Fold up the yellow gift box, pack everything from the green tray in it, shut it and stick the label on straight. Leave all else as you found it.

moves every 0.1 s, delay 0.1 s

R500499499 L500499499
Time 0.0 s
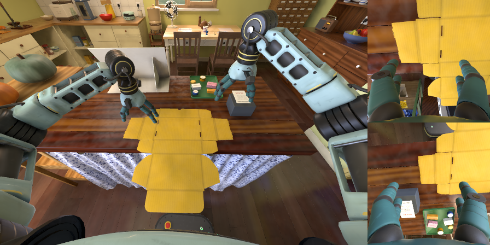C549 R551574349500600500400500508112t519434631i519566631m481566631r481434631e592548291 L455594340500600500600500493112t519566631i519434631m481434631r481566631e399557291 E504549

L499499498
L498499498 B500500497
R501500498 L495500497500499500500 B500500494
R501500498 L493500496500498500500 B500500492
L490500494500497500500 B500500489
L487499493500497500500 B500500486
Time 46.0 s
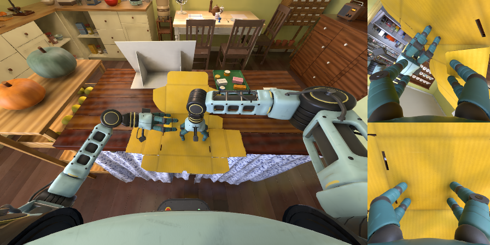C553 R513625324500600501400500503080t518451631i519548631m481546631r481454631e584555301 L488606330591536520462556574079t519548631i519452631m481452631r481548631e406605252 E499554

L436501492492499498500r500500501
L443501486486498497500r500501500
L460502481481498496500
L474502477477498495500
L483502471472497494500
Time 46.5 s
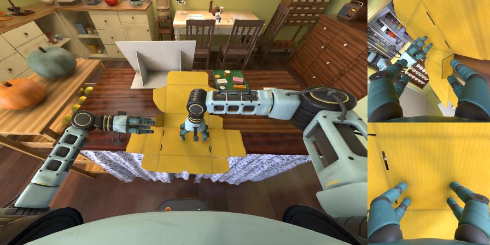C553 R514625324500600501400500503080t518451631i519548631m481546631r481454631e585555301 L464606324592536517462568562080t519548631i519452631m481452631r481548631e397600243 E499554

L485503466467496493500
L485503463464495492500
L486503461462495492500
L486503461461495492500
L486504460461496492500
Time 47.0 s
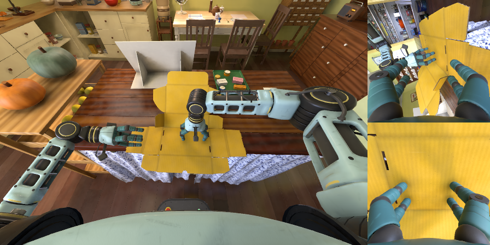C553 R514625324500600501400500503080t518451631i519548631m481546631r481454631e585555301 L456607309595532507468593518081t519548631i519452631m481452631r481548631e392595232 E499554

L486506460461496492500
L488512462463496492500
L493529469470497493500
L502545478479498495500
L519548488488499497500
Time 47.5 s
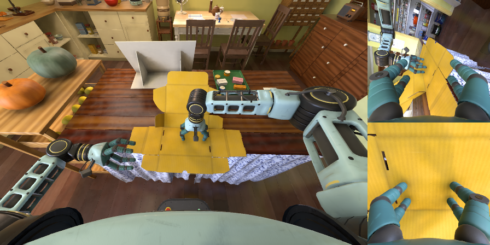C553 R514625324500600501400500503080t518451631i519548631m481546631r481454631e585555301 L451614293598522500479592466081t519548631i519452631m481452631r481548631e391590219 E499554

L536539494
L552522497
L557505498
L547484498
L531469499
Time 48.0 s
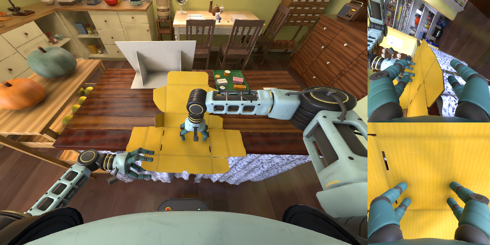C553 R514625324500600501400500503080t518451631i519548631m481546631r481454631e585555301 L469626290598520498481590460081t519548631i519452631m481452631r481548631e397597218 E499554

L517462502500499502500
L511462504500498502500
L512466509
L514469515500498501500r500495501
L514474522500498501500r500488502
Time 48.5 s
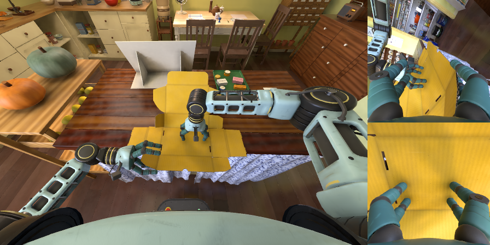C553 R514625324500600501400500503080t518451631i519547631m481546631r481453631e585555301 L476611291597523500479589459081t519548631i519452631m481452631r481561628e395596220 E499554

L513479529r500480504
L511486534500497500500r500474505
L509492536r500471505
L506496526r500471504
L503499512r500474502
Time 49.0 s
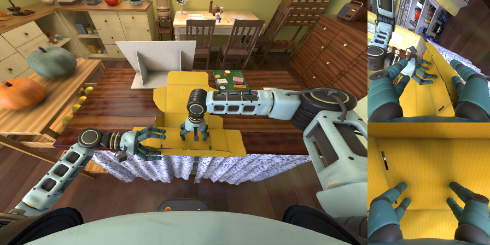C553 R514625324500600501400500503080t518451631i519547631m481546631r481453631e585555301 L480604303597526502478588457081t519548631i519452631m481452631r481554630e395598232 E499554

L500500495r500479501e497497492
L499501483502500499500r500481500e495493481
L495505476502501498500r500486500
L490509474501502498500r500492500
L479514475r500498500
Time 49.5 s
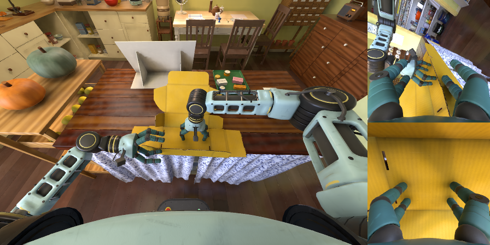C553 R514626324500600501400500503080t518451631i519548631m481546631r481453631e585555301 L479604299597524503479588458081t519548631i519452631m481452631r481536632e394597229 E499554

L472516479r500502500
L477512487r500506500
Lr500509500
L497502499500501500500r500512499
Lr500510499
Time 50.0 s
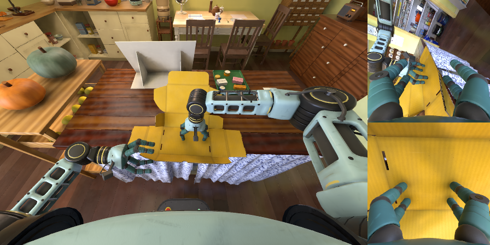C553 R514626324500600501400500503080t518451631i519548631m481546631r481453631e585555301 L470609291597523502480589459081t519548631i519452631m481452631r481539632e393593218 E499554

hold
L499502503499499502500
L493506512496495508500r500502500
L488507522494493514500
L490497530498498512500
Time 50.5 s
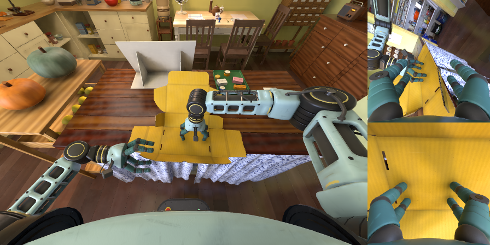C553 R514626324500600501400500503080t518451631i519548631m481546631r481453631e585555301 L468610293596528504476587456081t519548631i519452631m481452631r481547631e392593218 E499554

L498486534501506506500
L512480535496512502500
L523482534488514502500
L534486528480513504500
L541492521476510506500r500497500
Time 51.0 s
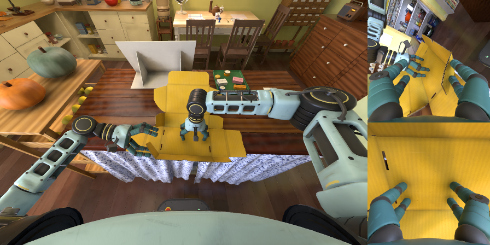C553 R514626324500600501400500503080t518451631i519548631m481546631r481453631e585555301 L471605307593536489463579452081t519548631i519452631m481452631r481551631e390593240 E499554

L545499511475506506500
L543505503478502506500
L530505499486500504500t499497501
L508503500
L474501503498499500500r500501500
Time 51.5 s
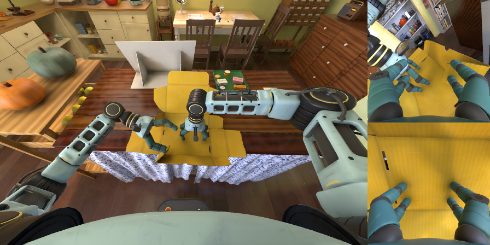C553 R513626324500600501400500503080t518451631i519548631m481546631r481453631e584555301 L487606309588536470453558433080t519548631i519452631m481452631r481548631e400597261 E499554

L446501506501499500500
L432501504506500499500
L432500501512502499500t500501500
L444500496517504499500
L455500493521505499500
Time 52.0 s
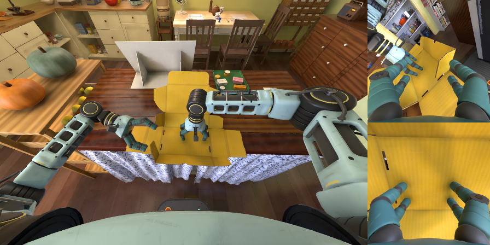C553 R514626324500600501400500503080t518451631i519548631m481546631r481453631e585555301 L464606311589538473454563438080t518547631i519452631m481452631r481548631e392592255 E499554

L461501489526506499500
L460501487530507498500e481481469
L459501485532507498500
L459504485533507498500
L461512485532507499500
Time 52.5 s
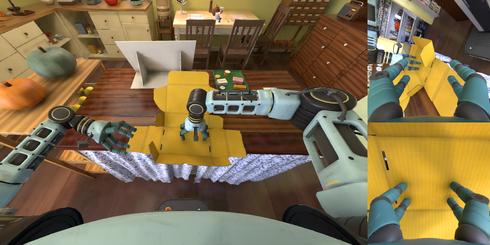C553 R514625324500600501400500503080t518451631i519548631m481546631r481453631e585555301 L447606307588544482453582468080t518548631i519452631m481452631r481548631e384584242 E499554

L467524487529507499500
L482539492520505500500
L501546496510503500500
L520533500
L529512501
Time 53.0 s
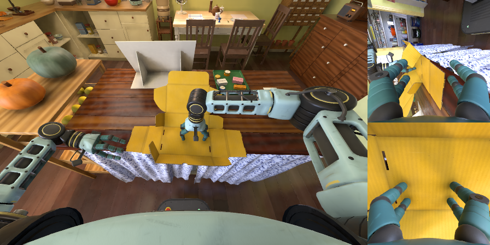C553 R514625324500600501400500503080t518451631i519548631m481546631r481453631e585555301 L436620302588546492454589504080t518548631i519452631m481452631r481548631e386587231 E499554

L524489501
L515472501500500500500
L513457503500500495500e495493503
L520447504499500491500r500499500e497496506
L532445503499500487500e501502508
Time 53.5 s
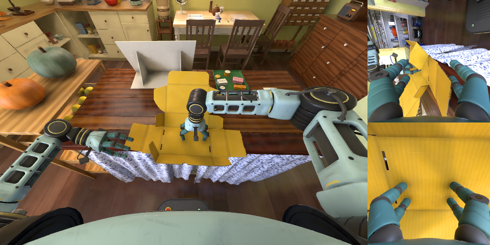C553 R514625324500600501400500503080t518451631i519548631m481546631r481453631e585555301 L445611303589544492456590504080t518548631i519452631m481452631r481550631e386588232 E499554

L542449500499500486500e504507509
L552459498499500488500r500497501
L560469497499500490500
L566481497r500496501
L569492497
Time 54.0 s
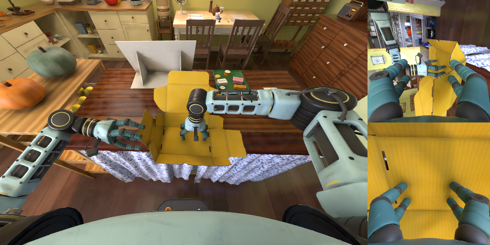C553 R514625324500600501400500503080t518451631i519548631m481546631r481453631e585555301 L465592302595530491470595502080t518548631i519452631m481452631r481548631e388590237 E499554

L569505496
L562512496
L543511497
Lr500499500
hold
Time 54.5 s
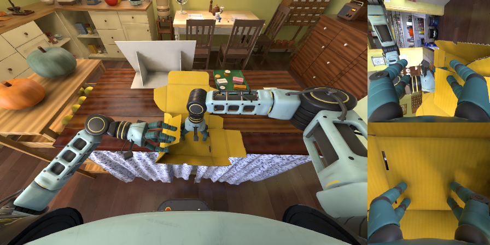C553 R514625324500600501400500503080t518451631i519548631m481546631r481453631e585555301 L490594301596528491472596502080t518548631i519452631m481452631r481546631e395598245 E499554

Lr500502500
hold
Lr500503500
Lr500504500
L498499501
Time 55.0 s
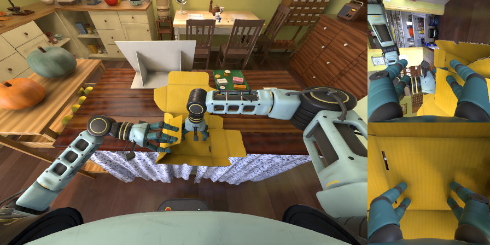C553 R514625324500600501400500503080t518451631i519548631m481546631r481453631e585555301 L491594301596528491472596503080t518548631i519452631m481452631r481545631e396598246 E499554

L480492502r500505500
L461486503
L448487503r500506500
L446491503r500504499
L449497503r500503499
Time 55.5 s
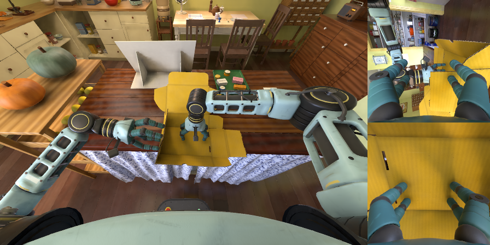C553 R514625324500600501400500503080t518451631i519548631m481546631r481453631e585555301 L477590302596528492472596502080t518548631i519452631m481452631r481549632e391594242 E499554

L453501504e491488486
L458504503r500499500e493490489
L463504503500501501500r500497501e494491492
L467503502500501503500
L470498503502501506500
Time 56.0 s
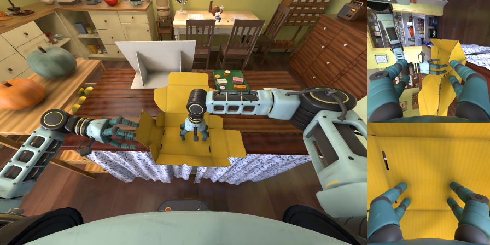C553 R514625324500600501400500503080t518451631i519548631m481546631r481453631e585555301 L457591303596528491472596502080t518548631i519452631m481452631r481550631e387590235 E499554

L473481504508503510500r500499500
L478467507515505514500
L492466513520510518500
L506476519522514520500
L518488524522517521500
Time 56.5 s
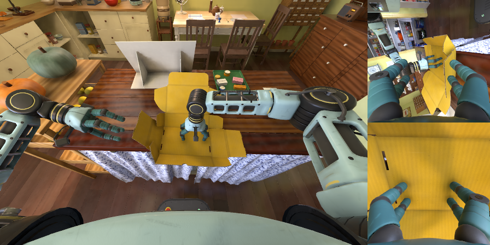C553 R514626324500600501400500503080t518451631i519548631m481546631r481453631e585555301 L448582306588547491456587522080t518548631i519452631m481452631r481548631e382582239 E499554

L524496526522518521500
L528501526521519521500
L530504525521520521500
L531506523520521521500
L532509520520522521500
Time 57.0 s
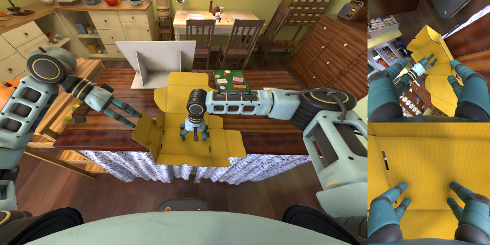C553 R514626324500600501400500503080t518451631i519548631m481546631r481453631e585555301 L457582315568572488445561558080t518548631i519452631m481452631r481548631e385576263 E499554

L533512517518523521500e528490545
L533515513517525520500e525482540
L532519509515526520500e524479536
L532522506513528519500e525479533
L532525504512528519500e528479531
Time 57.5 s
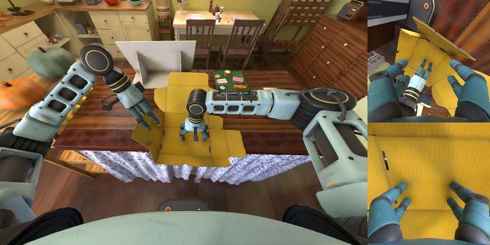C553 R514625324500600501400500503080t518451631i519548631m481546631r481453631e585555301 L471588322535593491462523590080t518548631i519452631m481452631r481548631e398571283 E499554

L532528502511528519500e530482528
L532534501510528519500e533488525
L529542500509526517500e531491521
L522550500507520512500e522501512
R502508499 L513555500505512507500e513510504
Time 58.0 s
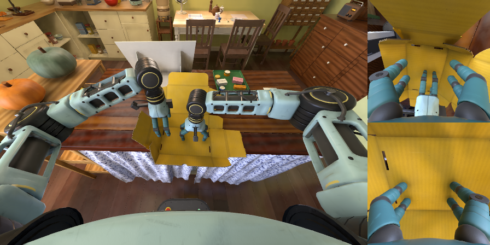C553 R513626324500600501400500503080t518451631i519548631m481546631r481453631e584555301 L483603323505600497498503600080t518548631i519452631m481452631r481548631e411565295 E499554

R502489499 L507555499502506503500
R502466499 L503552499
R502445498500499501500 L502543498501501500500
R505438496501496502500t500499500i500501500m500501500r500498500e513472495 L501533496
R512445494502491506500e523475489 L501519496
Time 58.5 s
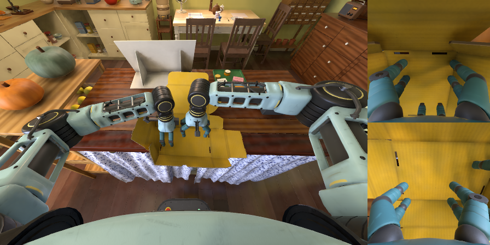C553 R514613323500600500400500503077t518453632i519547631m481547631r481453631e586551299 L485625323500600499506501600080t518548631i519452631m481452631r481548631e414570294 E499554

R520455494503485509500e534483482 L500512497
R528466495504480512500 Lt501499500i500499500r500499500
R534472495506476514500 Lm500498500
R538474493507473517500 Lr500498500
R541474493507471519500
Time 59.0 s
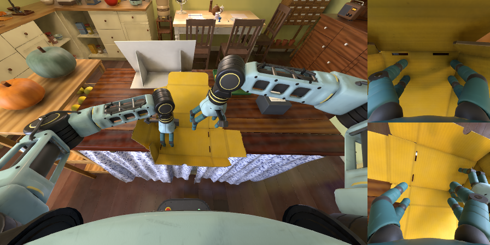C553 R524595321482598506404484476079t518452632i519548631m481548631r481452631e601544291 L485625324500600500506500600080t518549631i519452631m481453631r481549631e414571295 E499554

R545475493507470520500
R548479496506472522500 Lt500499500m500498501
R553489501502479527500 Li500499501
R557501508498488531500
R557515516492499534500
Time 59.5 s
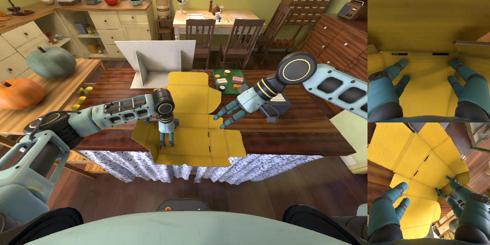C553 R544586319448586500431459440080t518452632i519548631m481548631r481452631e622549266 L485625324500600500506500600080t519548631i519452631m481452631r481548631e414571295 E499554

R555527521488508534500 Lm500498501r500498501
R549537527484512533500
R539543531485513531500e494516514 Lt500499501
R515546535489508524500e485523532 Li500500501
R489546537495502516500e476530543
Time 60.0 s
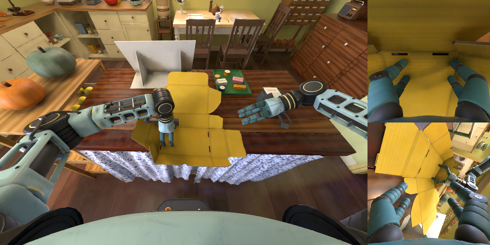C553 R564599330413548495458420458080t518452632i519548631m481548631r481452631e625555258 L484625324500600500506500600080t519548631i519452631m481452631r481548631e414571295 E499554

R468542536500498508500e470537544
R456536532502497504500e467539538
R449523522503498502500e472532527
R449512512
R463503504
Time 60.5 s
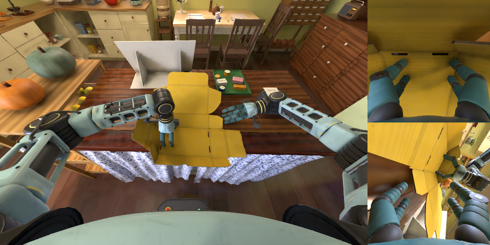C553 R550614343407537492470415458080t518452632i519548631m481548631r481452631e613570274 L485625324500600500506500600080t519548631i519451631m481452631r481548631e414571294 E499554

R480500501
hold
Lt501499500m500498500
Rt501500499
hold
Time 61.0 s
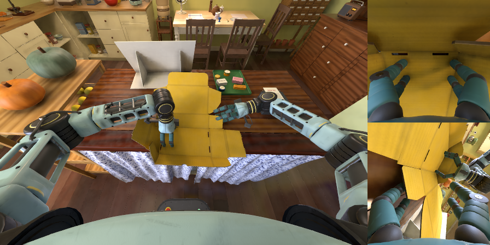C553 R544615344408537493469415457079t518452631i519548631m481548631r481452631e611572276 L485626324500600500506500600080t519548631i519452631m481452631r481548631e414571295 E499554

Li500501500
R499500500
Lm500497500
R499500501
Lt500499500
R499500500
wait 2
R497493495496503500500 Lt500500501
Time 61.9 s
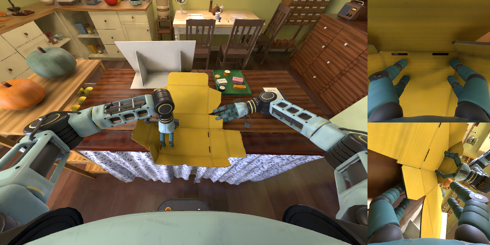C553 R543615344408537493469415457079t519452631i519548631m481548631r481452631e611572276 L485626324500600500506500600080t519548631i519452631m481452631r481548631e414571294 E499554

R495481487491508501500e515495483
R489472479494512501500e525490469
R481470473503515501500t499500501e529485460
R470475473514515499500e526483461
R461483476522513497500e518486471 Lt499500500i500502501r500498500
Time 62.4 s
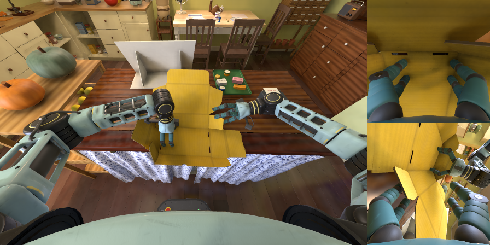C553 R540607338407537503464413465081t519450630i519548631m481548631r481452631e618569267 L484625324500600500506500600080t519548631i519452631m481452631r481548631e414571294 E499554

R456493484526509496500 Lm500497501
R453502491526504496500t500503500
R462505497520501497500t500501500r500503500
R476504499512500498500r500504500
R507502498
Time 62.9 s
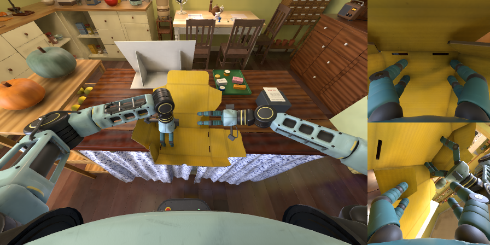C553 R523604333411537528454431444079t518453631i519548631m481548631r481450631e621567262 L485625324500600500506500600080t519548631i519452631m481452631r481548631e414571295 E499554

R540501495r500501500
R559501490497501501500
R561502484492502503500
R548503479486503504500
R532504477482505505500
